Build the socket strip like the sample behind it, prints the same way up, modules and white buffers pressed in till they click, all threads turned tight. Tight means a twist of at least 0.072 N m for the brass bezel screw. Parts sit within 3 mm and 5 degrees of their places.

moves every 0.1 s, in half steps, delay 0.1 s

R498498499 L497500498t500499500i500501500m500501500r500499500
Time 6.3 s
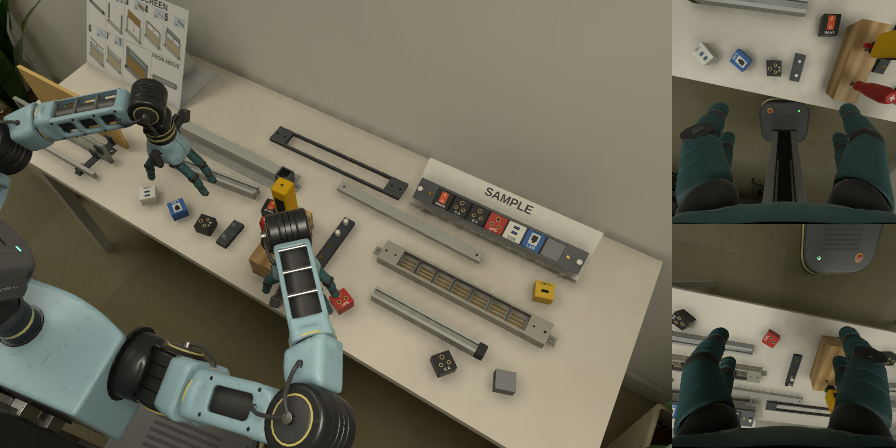C557 R473735363500600500406500534112t519434631i519566631m481566631r481434631e484676288 L405726429500600500594500465112t519566631i519434631m481434631r481566631e331684415

L497510501t500488500i500512500m500512500r500488500
L495526504
L493556512t500489500i500511500m500511500r500489500
L491588520498502499500t500489500i500511500m500511500r500489500
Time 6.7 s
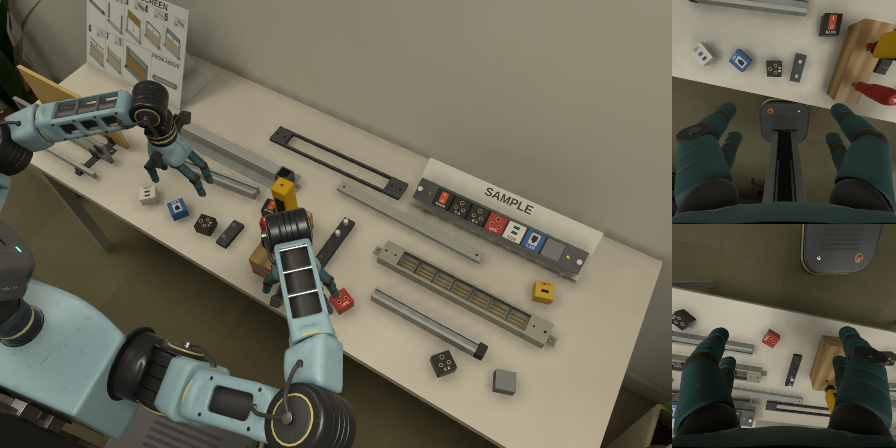C557 R473735364500600500406500534112t519434631i519566631m481566631r481434631e484676288 L405729430500600500594500465095t519555631i519444631m481444631r481556631e331685416

L487616527t500489500i500511500m500511500r500489500
L485632531t500489500i500511500m500511500r500489500
L485636531t500489500i500511500m500511500r500489500
L486638529t500496500i500509500m500509500r500491500
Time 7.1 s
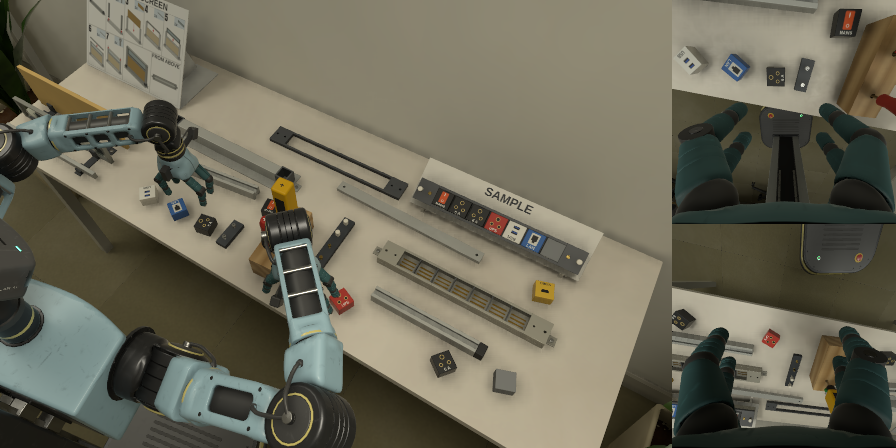C557 R473735364500600500406500534112t519434631i519566631m481566631r481434631e484676288 L404744434500600499594500465074t519544631i519454631m481454631r481546631e329692418

L488632530t500496500i500504500m500504500r500496500
L489624528503502499500t500499500i500500499m500500499r500500499
L490608522t500490499i500512499m500512499r500488499
L492590514t500499500i500503500m500503500r500497500
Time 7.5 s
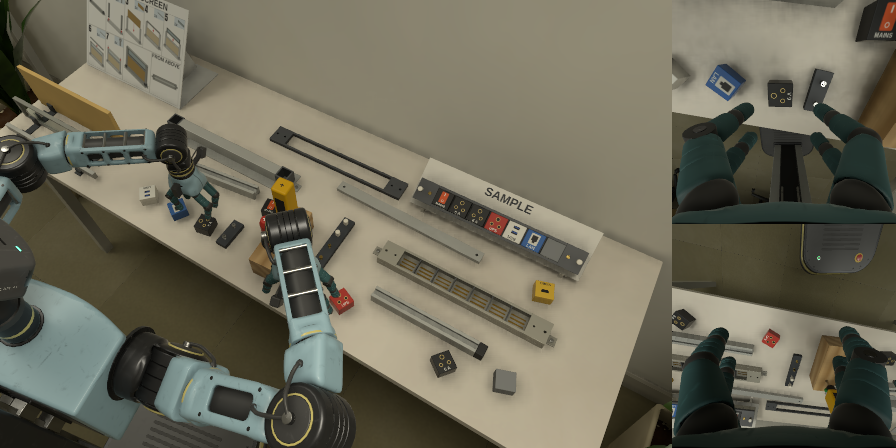C557 R473735364500600500406500534112t519434631i519566631m481566631r481434631e484676288 L403766439500600499593500464061t519538631i519461631m481461631r481539631e329703420

L495568504t500490498i500517498m500517498r500483498
L497548501t500504500i500497500m500497500r500503500
L498530499
L498514499
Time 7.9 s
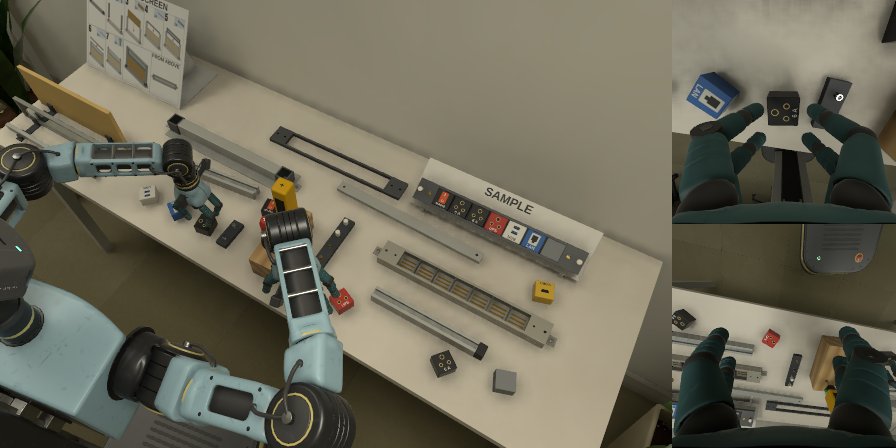C557 R473735364500600500406500534112t519434631i519566631m481566631r481434631e484676288 L402780441500600500593500464047t519533631i519470631m481470631r481530631e330709420

Li500495500m500495500
hold
hold
Lr500501500
hold
hold
L497498498
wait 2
L497500498
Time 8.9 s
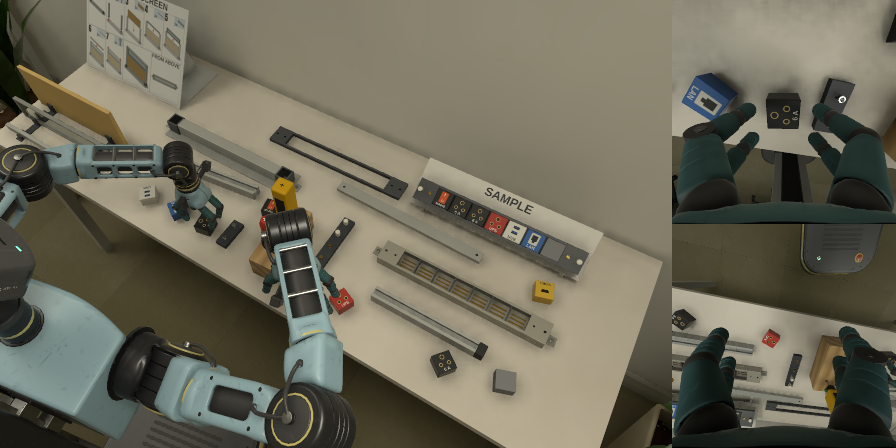C557 R473735364500600500406500534112t519434631i519566631m481566631r481434631e484676288 L402781440500600500593500464058t519537631i519463631m481463631r481537631e330710420

L497510498
L495522497498502499500
L495532497
L497534498t500495500i500505500m500505500r500495500
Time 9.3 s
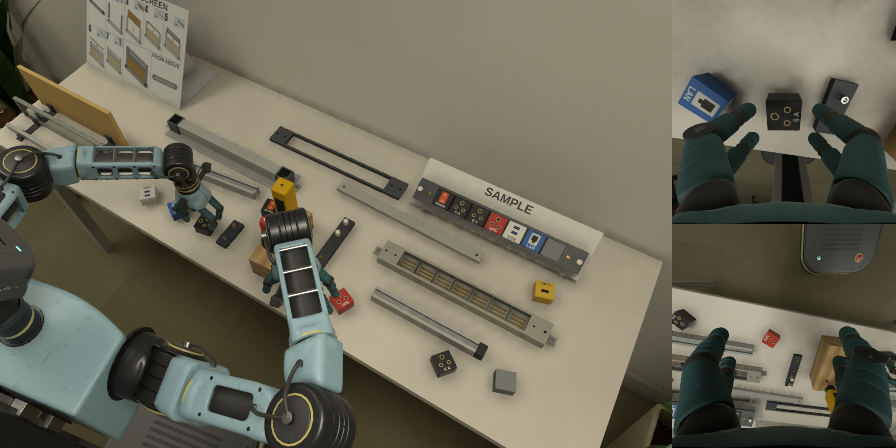C557 R473735364500600500406500534112t519434631i519566631m481566631r481434631e484676288 L401783440500600500593500463058t519537631i519463631m481463631r481537631e330711420

L498528499
L498522499t500495500i500505500m500505500r500495500
Lt500495500i500505500m500505500r500495500
Lt500495500i500505500m500505500r500495500
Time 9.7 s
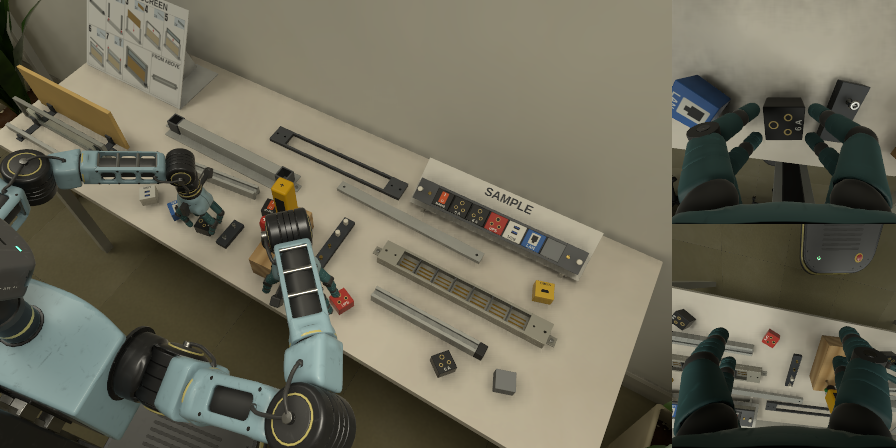C557 R473735364500600500406500534112t519434631i519566631m481566631r481434631e484676288 L401788440500600499593500463049t519533631i519467631m481467631r481533631e330713419

Lt500495500i500505500m500505500r500495500
Lt500495500i500505500m500505500r500495500
Lt500499500i500501500m500501500r500499500
Lt500486496i500522494m500522494r500478494
Lt500472489i500541481m500541481r500459481
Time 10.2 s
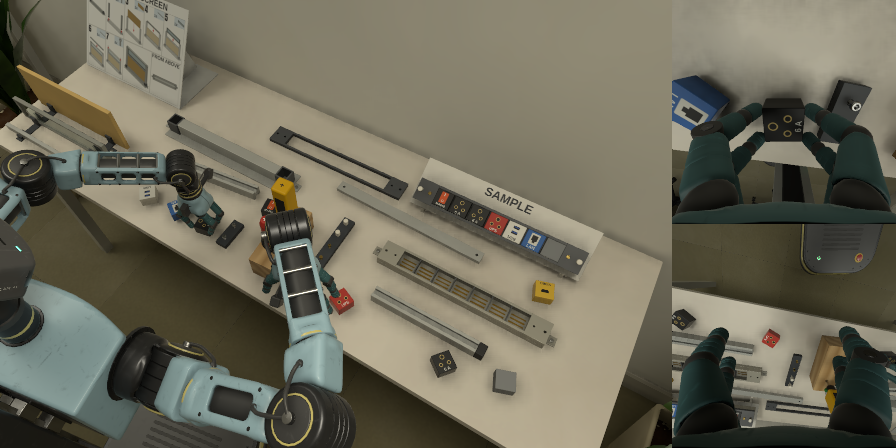C557 R473735364500600500406500534112t519434631i519566631m481566631r481434631e484676288 L401789440500600499593500463041t519528631i519471631m481471631r481529631e330714419

Lt500464482i500552467m500551467r500449467
hold
R503500499502494501500
R512504500503486502500
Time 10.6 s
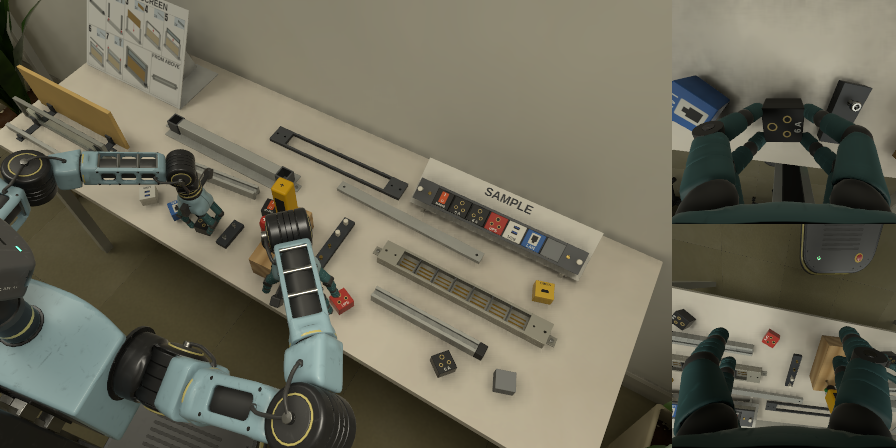C557 R473735364500600500406500534112t519434631i519566631m481566631r481434631e484676288 L401789440500600499593500463037t519525630i519472631m481473631r481526631e330714419

R523510499507472504500
R534516501509458505500
R541522504512444507500e515550485
R546532507513430505500e519560490
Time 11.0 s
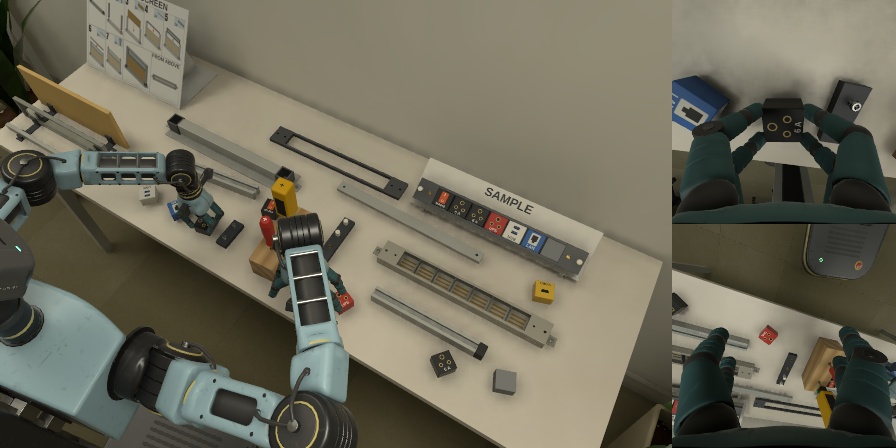C557 R476736364497600503403497522112t519434631i519566631m481566631r481434631e485680286 L401789440500600499593500463037t519525630i519472631m481473631r481526631e330714419

R546544512516416504500e524574495
R543554517517404503500e525580505
R538564523518392501500e525582516
R529570530518380496500e526580528
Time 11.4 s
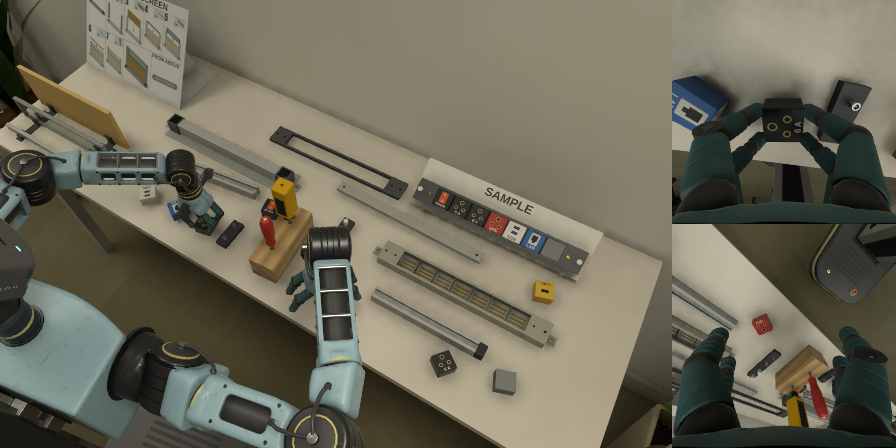C557 R484743366491599509403493478112t519434631i519566631m481566631r481434631e488690284 L401788440500600499593500463037t519525630i519472631m481473631r481526631e330713419

R522574539516372493500e527574542
R514574544516366488500e525564553
R508572548513366484500e521556562
R503566548510368483500e520548564
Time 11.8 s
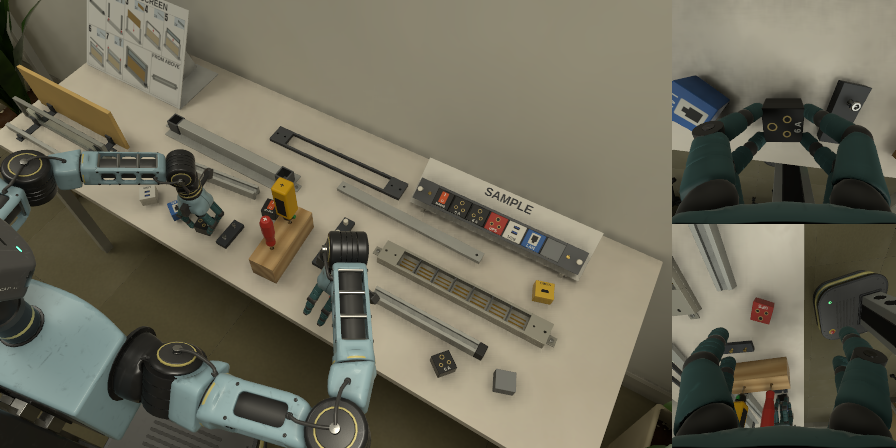C557 R489754372486599510439499421112t519434631i519566631m481566631r481434631e492702290 L401789440500600500593500463037t519525630i519472631m481473631r481526631e330714419

R503558545506372481500e514530565 Le502498501
R504548541503382479500e511516563 Le502498501
R507536536500394479500e510508560
R509526530497410480500e509500551
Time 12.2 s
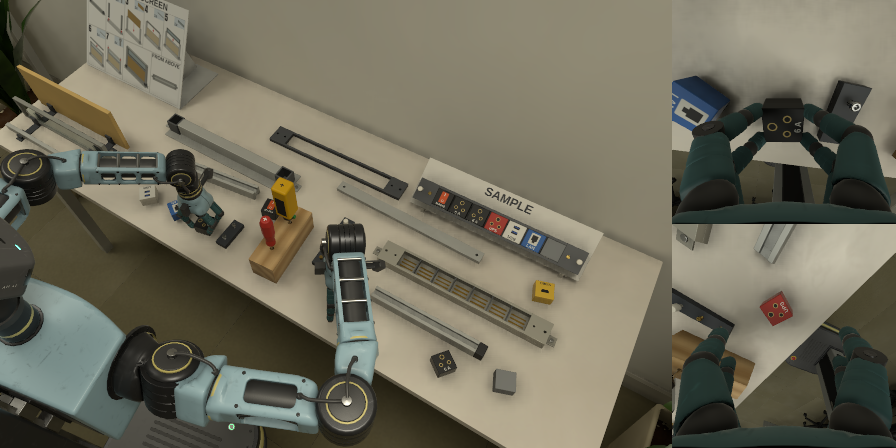C557 R490765379490599505508506400112t519434631i519566631m481566631r481434631e495708300 L401788440500600500593500463037t519525630i519472631m481473631r481526631e330713419

R509518521496430482500e504498541
R508510514498450487500e504494530
R505504507499470493500
R501500503
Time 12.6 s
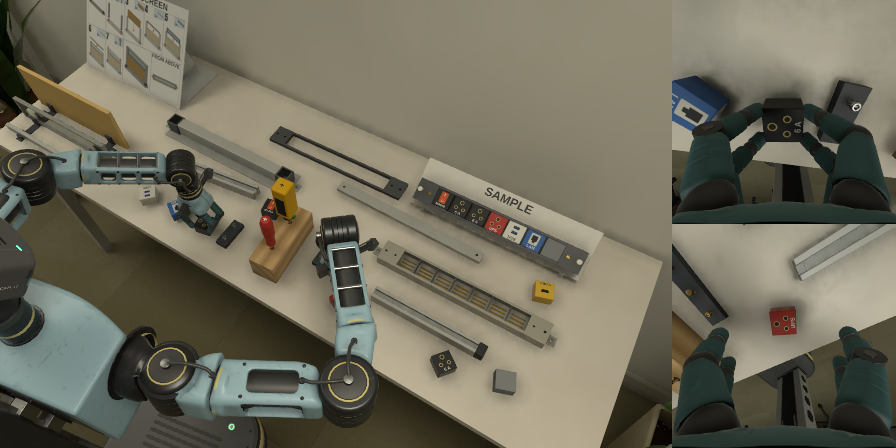C557 R492769384499600500552501415112t519434631i519566631m481566631r481434631e496708307 L401789440500600499593500463037t519525630i519472631m481473631r481526631e330713419

hold
hold
Lt500467484i500551466m500551466
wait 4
R497496498
hold
hold
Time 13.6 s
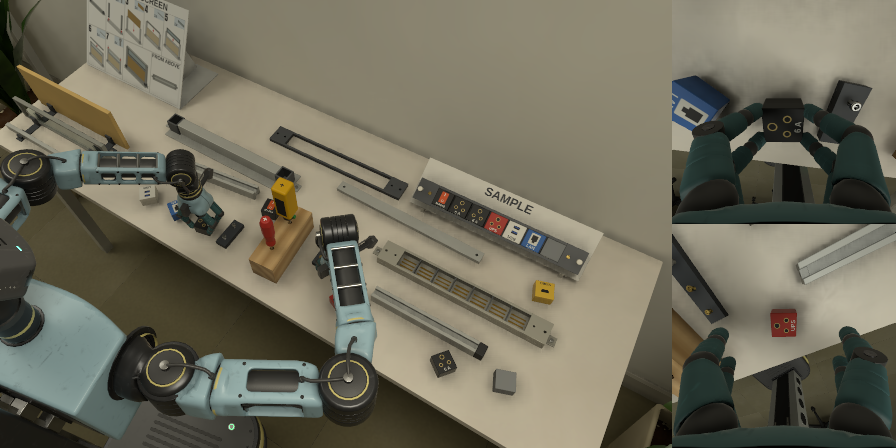C557 R492769384499600500555500417112t519434631i519566631m481566631r481434631e496708307 L401789440500600499593500463037t519525630i519473631m481473631r481526631e330713419

R497498498
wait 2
R498512499499500497500t500511500i500490500m500490500r500510500 L498486499
R498528499t500512500i500488500m500488500r500512500 L497470498503500499500
R497548498t500511500i500489500m500489500r500511500 L497444498
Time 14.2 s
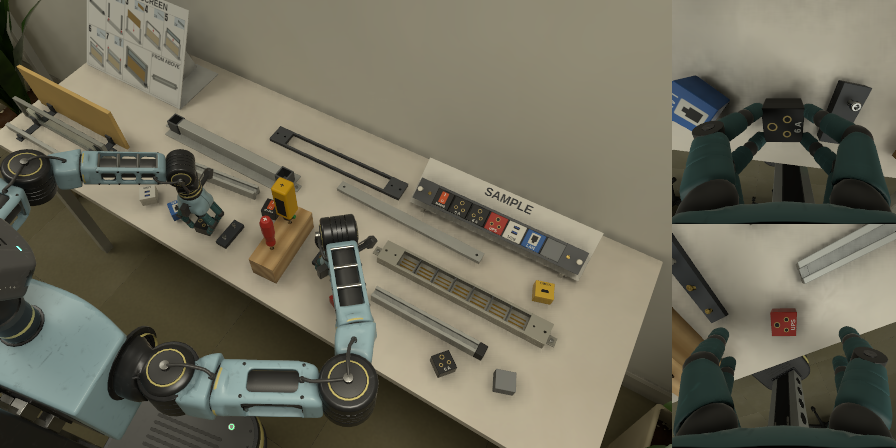C557 R492769384500600500555500417112t519436631i519564631m481564631r481436631e496708307 L401788440500600499593500463037t519525630i519473631m481473631r481526631e330713419

R497558498t500511499i500490499m500490499r500510499 L497426498
R497556496t500511500i500489500m500489500r500511500 L498426499
R499546497t500511500i500489500m500489500r500511500 L498440499
R499528497t500511500i500488500m500488500r500512500 L498464499
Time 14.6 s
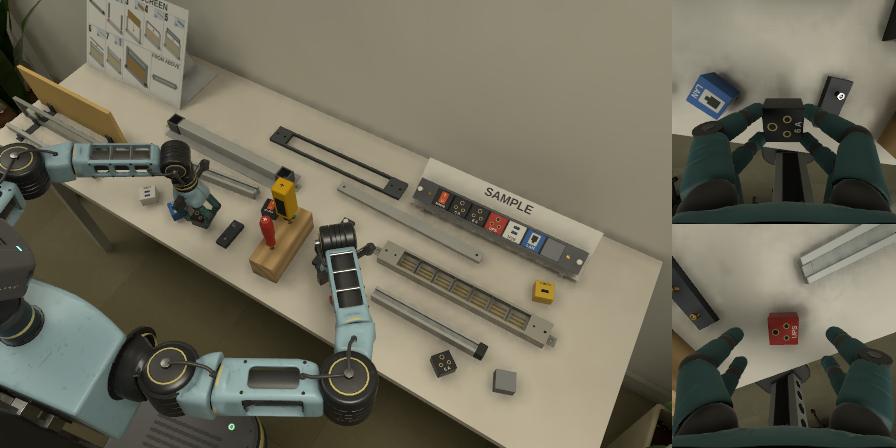C557 R492777384500600500555499417086t519450631i519552631m481552631r481448631e496710308 L401780440501600501593500463037t519525630i519473631m481473631r481526631e328708420

R498512499t500505500i500490500m500490500r500510500
Rt500505500i500496500m500496500r500504500
Rt500501500
Rt500508499i500490499m500490499r500510499
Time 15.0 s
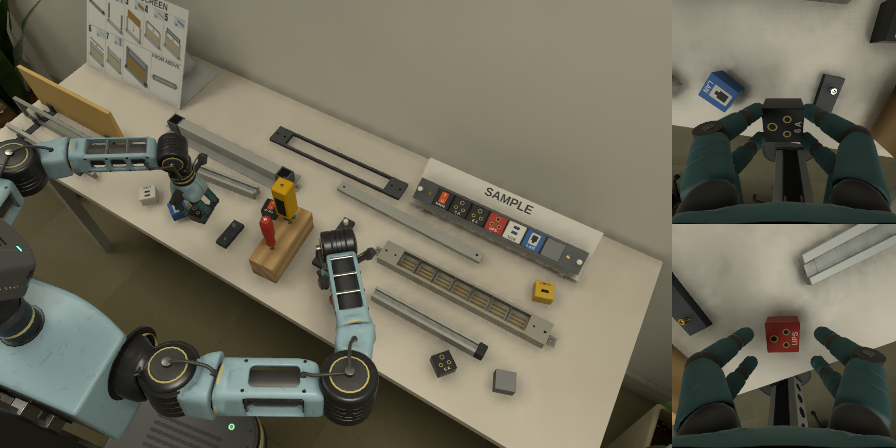C557 R492782384501600500555500417061t519462631i519539631m481539631r481461631e496711309 L401774440500600501593500463037t519525630i519473631m481473631r481526631e328706420

Rt500501500i500499500m500499500r500501500
R498504499t500508499i500487498m500487498r500513498
R497514501500498500500t500497500i500502500m500503500r500497500
R496526503i500503500m500503500r500497500
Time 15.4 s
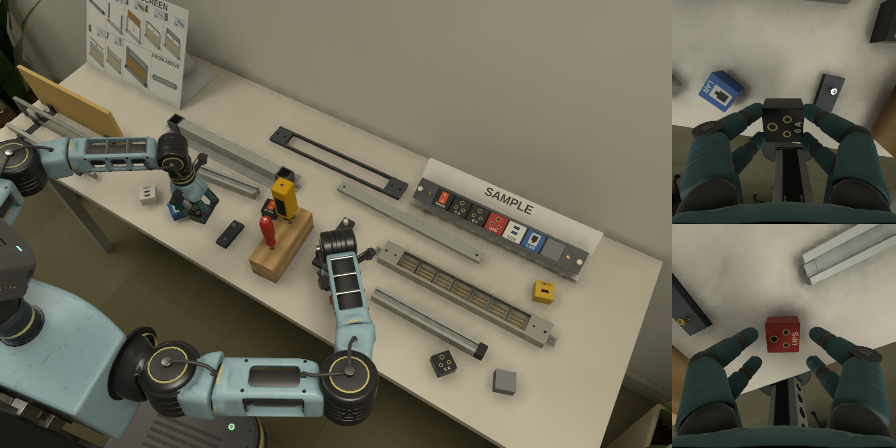C557 R492782384501600500555500417049t519467631i519532631m481532631r481468631e496711309 L401774440500600501593500463037t519525630i519473631m481473631r481526631e328706420

R497532501
R497530501t500505500i500495500m500495500r500505500
R498524499t500505500i500495500m500495500r500505500
R498516499502500501500t500505500
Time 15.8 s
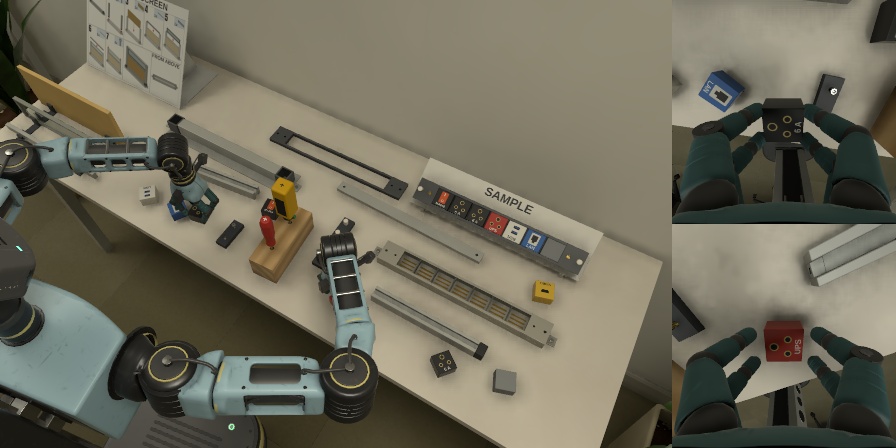C557 R492786384500600500556499417055t519464631i519535631m481536631r481464631e496712310 L401774440500600501593500463037t519525630i519473631m481473631r481526631e328706420

Rt500505500i500495500m500495500r500505500
Rt500505500i500495500m500495500r500505500
R498498499t500505500i500495500m500495500r500505500
Rt500500501i500499500m500499500r500501500
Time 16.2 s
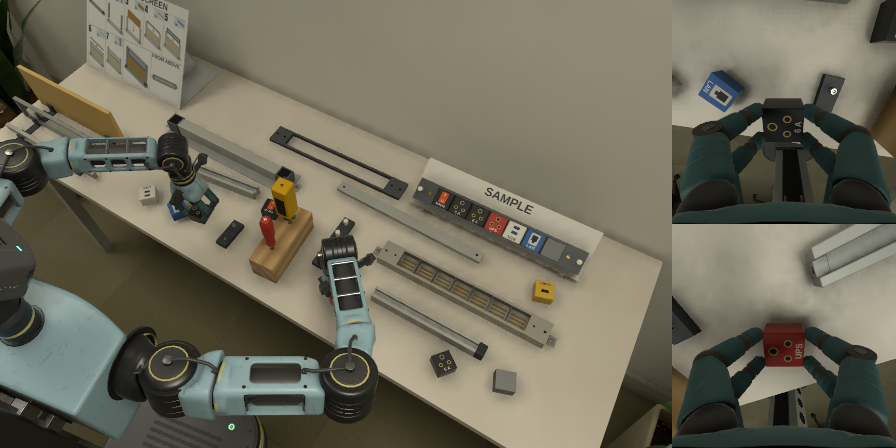C557 R492789384500600500556500417042t519471631i519529631m481529631r481471631e496712310 L401774440500600501593500463037t519525630i519473631m481473631r481526631e328706420

Rt500514497i500478494m500478494r500521494
Rt500527490i500459481m500459481r500541481
Rt500537481i500449466m500449466r500551466 Lt500467485m500551465
R498496499m500450467r500550467 L497496501
R498486499 L497488510
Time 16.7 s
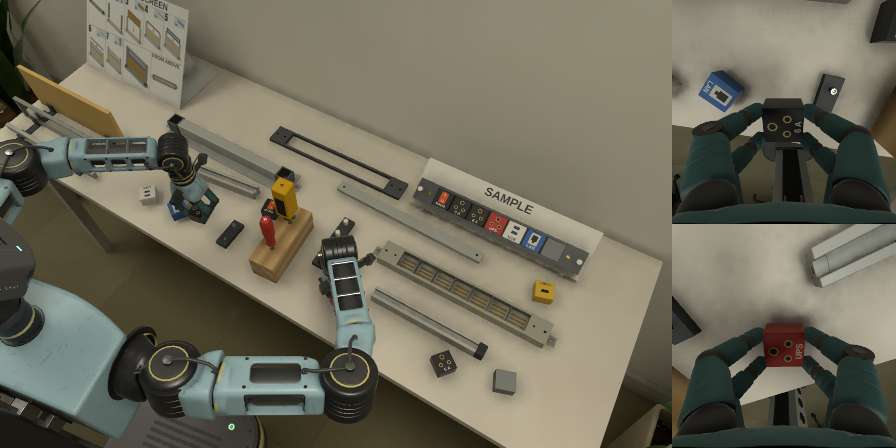C557 R492789384500600500556500417037t519474630i519527631m481527631r481474631e496712310 L401774440500600501593500463037t519525630i519473631m481473631r481526631e328706420

R498472499498500499500t500534483i500449466m500449466r500549468 L494478524499500502500
R498448499 L490458551
R495430502498502499500 L487440577
R487426511500510500500 L486426595
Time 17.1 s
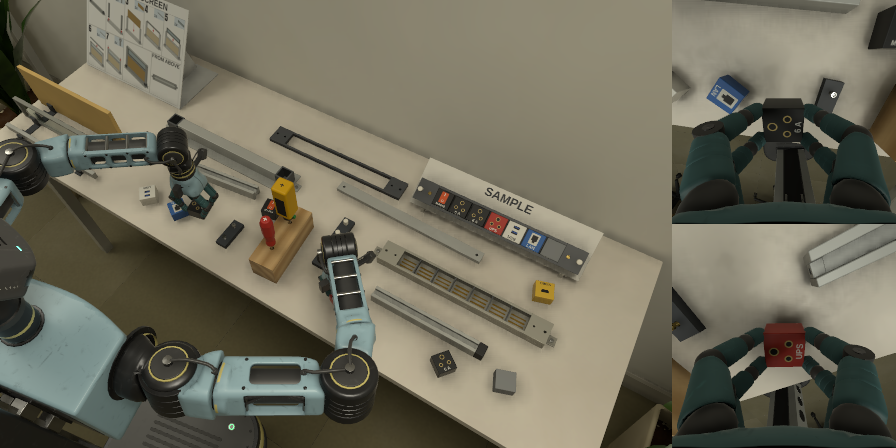C557 R492785384500600500556500417037t519474630i519527631m481527631r481474631e496711310 L401771444500600500593500463037t519525630i519473631m481473631r481526631e329705420

R473436524500524500500 L485424597
R450460548500546500500 L487436582
R429478570500568500500 L489454558
R417492584500582500500e489502602 L491472532
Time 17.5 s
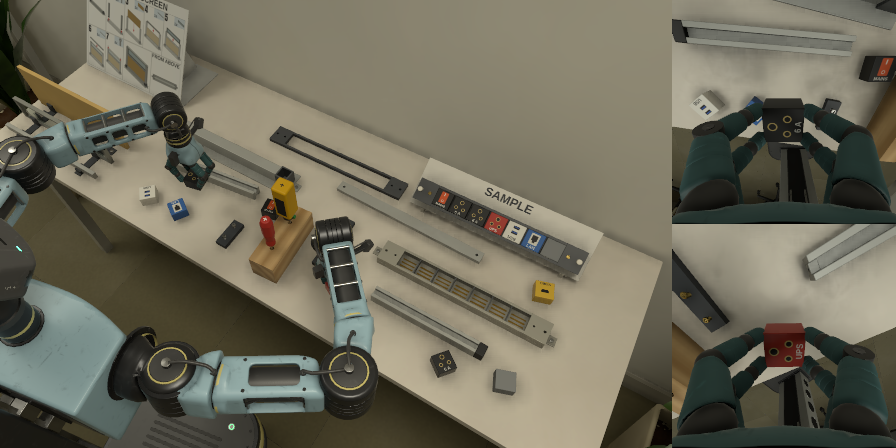C557 R489775388500600500546500411037t519474630i519527631m481527631r481474631e496710312 L399760459499600499593500463037t519525630i519473631m481473631r481526631e334702418

R414496585500584500500
R430498569500568500500
R449498547500550500500
R470498525501528498500
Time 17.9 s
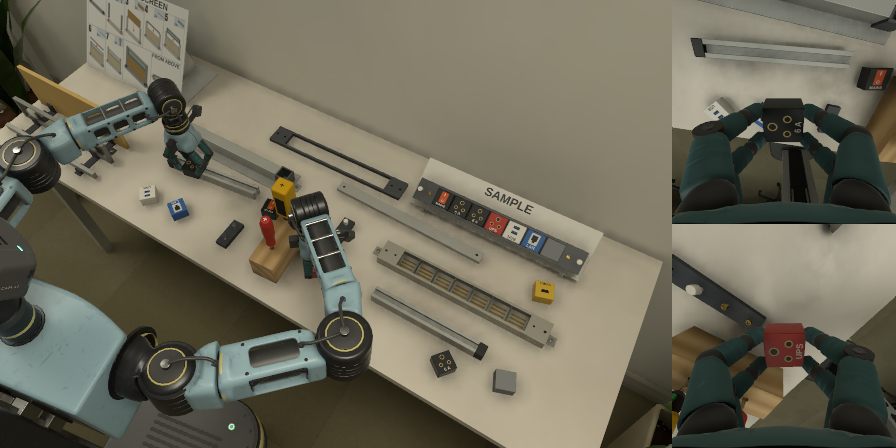C557 R476774401500600499504499400037t519474630i519527631m481527631r481474631e494710327 L398756464499600500593500463037t519525630i519473631m481473631r481526631e337701418

hold
hold
hold
R498498499502500501500
